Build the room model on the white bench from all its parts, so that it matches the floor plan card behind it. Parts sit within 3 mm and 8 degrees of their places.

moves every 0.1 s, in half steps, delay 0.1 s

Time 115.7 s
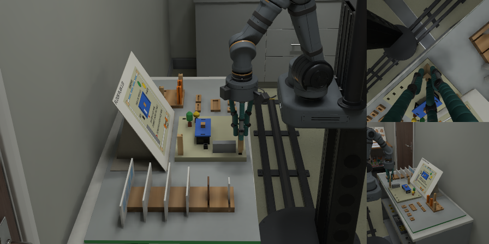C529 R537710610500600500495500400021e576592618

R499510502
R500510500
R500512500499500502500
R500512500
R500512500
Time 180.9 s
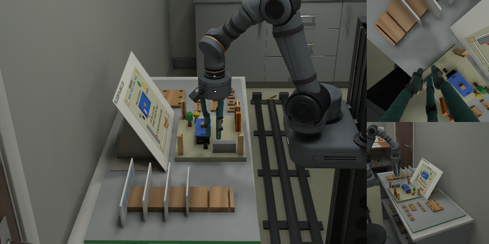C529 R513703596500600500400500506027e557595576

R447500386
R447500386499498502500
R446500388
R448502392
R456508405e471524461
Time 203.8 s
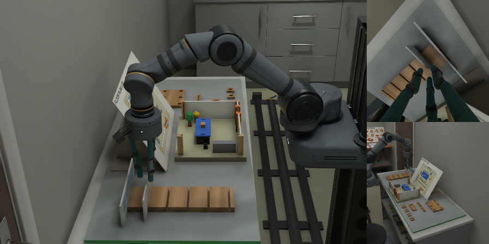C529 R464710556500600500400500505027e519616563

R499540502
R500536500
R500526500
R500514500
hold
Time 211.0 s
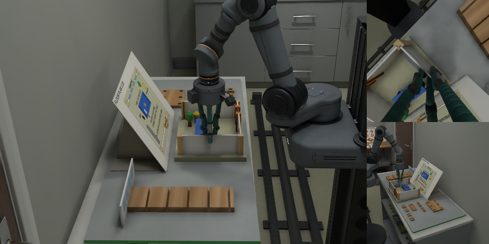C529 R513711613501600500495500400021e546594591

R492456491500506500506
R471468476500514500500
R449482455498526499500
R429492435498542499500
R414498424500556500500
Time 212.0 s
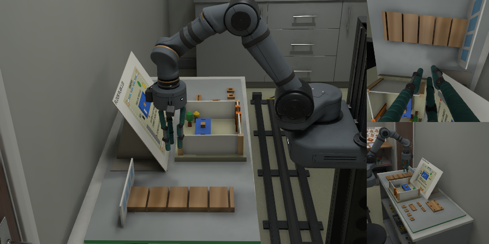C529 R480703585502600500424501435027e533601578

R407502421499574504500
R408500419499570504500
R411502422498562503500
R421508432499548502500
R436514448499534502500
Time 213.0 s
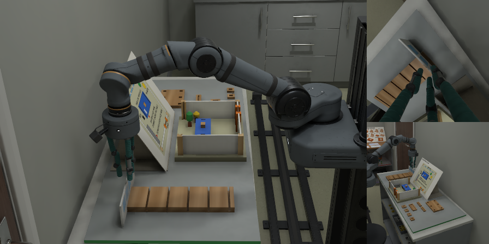C529 R449708558500600500400500506027e506624566

R500500500500500500500
hold
hold
R500512500
R500524500
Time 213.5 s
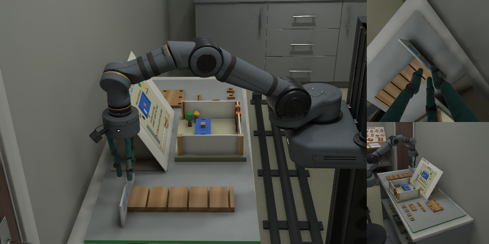C529 R449708558500600500400500506027e506624566

R500536500500498500500
R500540500
R500536500
R498526499
R500514500
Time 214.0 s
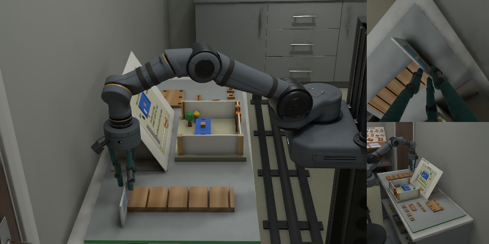C529 R449717558500600500400500505027e505628565

hold
hold
hold
R500500500500500500472
hold
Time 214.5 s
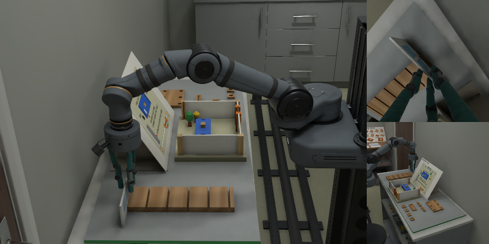C529 R449719558500600500400500505027e505628565

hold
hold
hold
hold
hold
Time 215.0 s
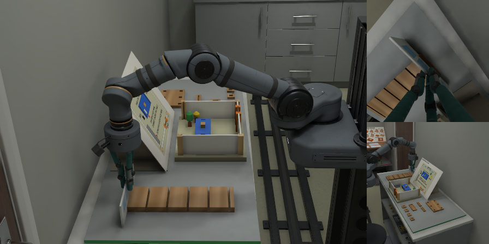C529 R449719558500600500400500505010e505628565

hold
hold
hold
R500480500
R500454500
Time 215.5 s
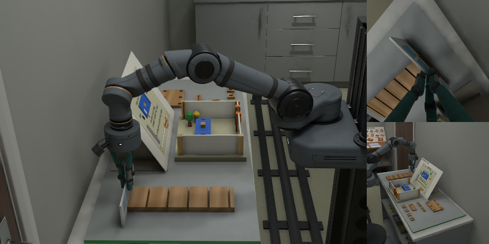C529 R449718558500600500400500505009e505628565

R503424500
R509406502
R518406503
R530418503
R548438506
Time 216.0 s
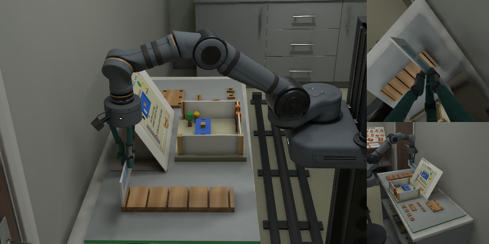C529 R452695558499600500400499505011e511616567

R561458508
R567478517
R566492529
R559500548e550472512
R552500568500502497500
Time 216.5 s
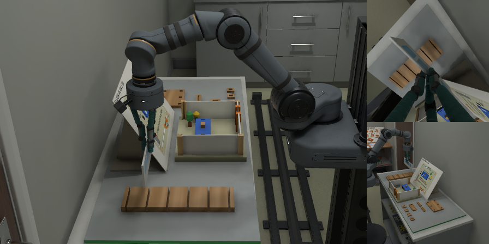C529 R469689565499600499400499505009e528604569

R545500590
R541500610
R536500619
R532500621
R527500625
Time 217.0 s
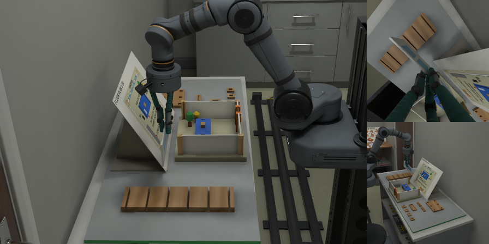C529 R479689590499600498400500506009e535599578

R524500625
R524500625
R524500625
R524500622
R522502618
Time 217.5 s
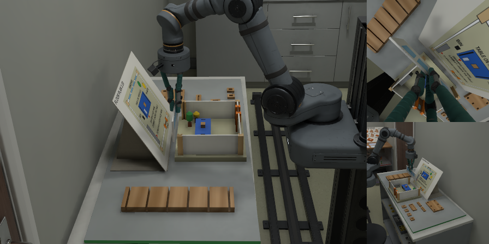C529 R486689624500600499400500506009e535598595

R520508601
R515516578
R510524544
R504526518
R500518503
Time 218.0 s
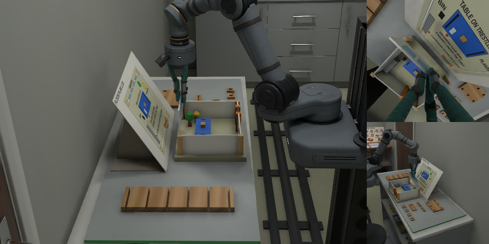C529 R491694645500600499400500506009e532600609

hold
hold
hold
R500500500
R500504503
R499508504502500501500
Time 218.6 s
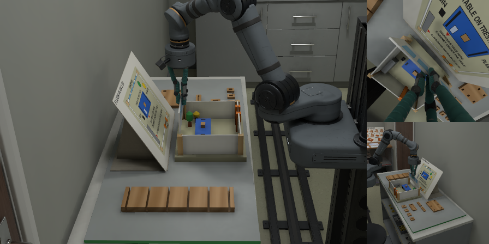C529 R490695645500600499400500506009e532600609

R499510502
R500510500
R500510500
R500510500
R500508500e497508498
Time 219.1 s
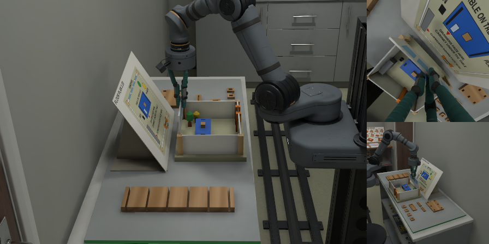C529 R490698645500600500400500506009e532601610

hold
hold
hold
R500518500
R500538500
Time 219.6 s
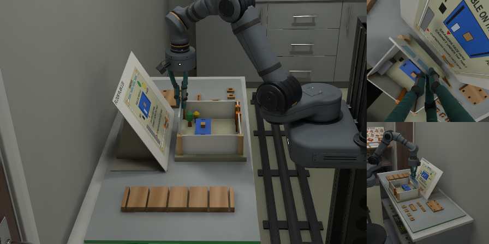C529 R490699645500600500400500506009e531602609

R500554500
R500560500
R500554500
R501540498
R500522500
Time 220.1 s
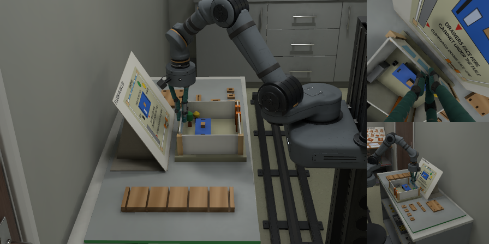C529 R490713645500600500400500506009e528606612

R500506500
hold
hold
R500500500500498500512
hold
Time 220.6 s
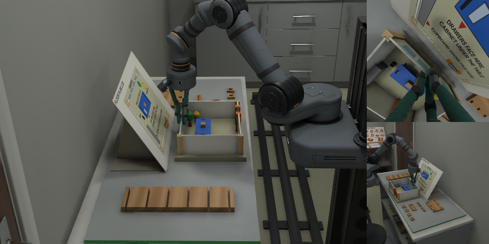C529 R490715645500600500400500505010e527607613

hold
hold
hold
hold
R500482500
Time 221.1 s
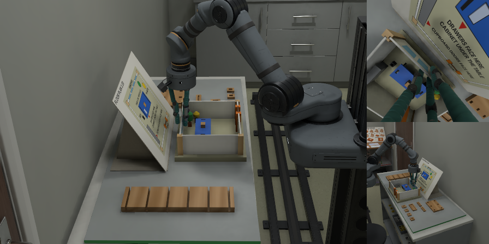C529 R490715645500600500400500505021e527607613

R500460500
R501432498
R503414500500500500540
R504404501498500499540
R509408502500500497540
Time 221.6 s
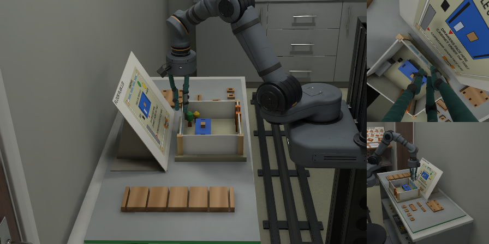C529 R491696645499600500400499505028e533600609

R516428499500500497540
R521454498498500499534
R528482499
R530500500
R518504499
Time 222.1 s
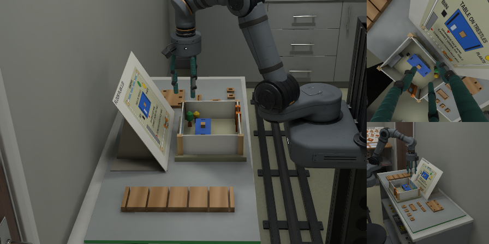C529 R497685645500600500400500505070e539596606

hold
hold
hold
hold
hold
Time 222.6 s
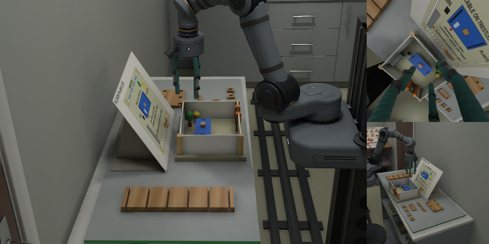C529 R498685645500600500400500505069e539596606

hold
hold
hold
hold
hold
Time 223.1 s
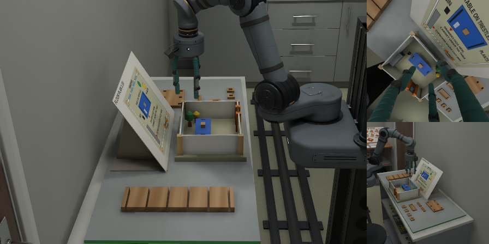C529 R498685645500600500400500505069e539596606

done
